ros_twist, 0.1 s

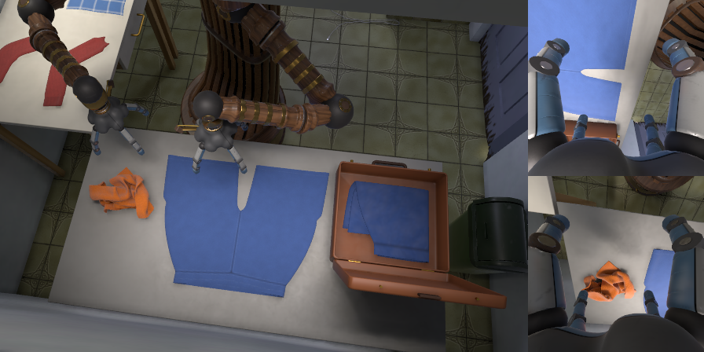R 576 117 165, 0 0 -100, 0 100 0, 195, tips 0 -110 179, 109 0 179, 0 109 179, -109 0 179. L 380 449 235, 0 0 -100, 0 -100 0, 195, tips 0 110 179, 110 0 179, 0 -110 179, -110 0 179. Base. Camera 640 956 1477, -22 -25 -94, -71 70 -2

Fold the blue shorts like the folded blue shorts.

right_twist: {linear: {x: 0.000, y: 0.000, z: 0.000}, angular: {x: 0.00, y: 0.00, z: 0.00}}
right_gripper: {position: 0.195}
right_thumb: {thumb_x: 0.000, thumb_y: 0.000, thumb_z: 0.000}
right_index: {index_x: 0.000, index_y: 0.000, index_z: 0.000}
right_middle: {middle_x: 0.000, middle_y: 0.000, middle_z: 0.000}
right_ring: {ring_x: 0.000, ring_y: 0.000, ring_z: 0.000}
left_twist: {linear: {x: 0.000, y: 0.000, z: 0.000}, angular: {x: 0.00, y: 0.00, z: 0.00}}
left_gripper: {position: 0.195}
left_thumb: {thumb_x: 0.000, thumb_y: 0.000, thumb_z: 0.000}
left_index: {index_x: 0.000, index_y: 0.000, index_z: 0.000}
left_middle: {middle_x: 0.000, middle_y: 0.000, middle_z: 0.000}
left_ring: {ring_x: 0.000, ring_y: 0.000, ring_z: 0.000}
cmd_vel: {linear: {x: 0.005, y: 0.006}, angular: {z: 0.03}}
